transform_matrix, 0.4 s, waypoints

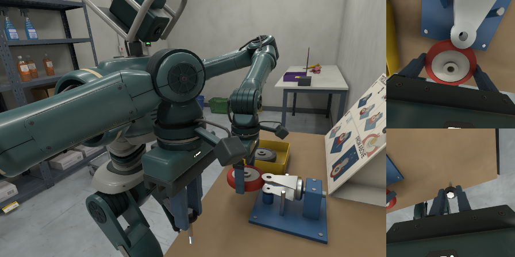R 352 -326 173, 0 0 -100, -13 -99 0, 25. L 368 -42 67, 1 0 -100, 0 -100 0, 99. Base. Camera 500 -570 419, -44 83 -35, 89 44 -7
right matrix: 0.991 -0.130 0.004 0.352 -0.130 -0.991 0.000 -0.326 0.004 -0.001 -1.000 0.173; gripper: 0.025
left matrix: 1.000 -0.002 0.011 0.368 -0.002 -1.000 0.001 -0.042 0.011 -0.001 -1.000 0.067; gripper: 0.099
base: 0.000 0.000 0.000

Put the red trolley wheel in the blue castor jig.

right matrix: 0.991 -0.130 0.004 0.352 -0.130 -0.991 0.000 -0.325 0.004 -0.001 -1.000 0.173; gripper: 0.000
left matrix: 1.000 -0.002 0.028 0.387 -0.002 -1.000 -0.003 -0.047 0.028 0.003 -1.000 0.068; gripper: 0.085
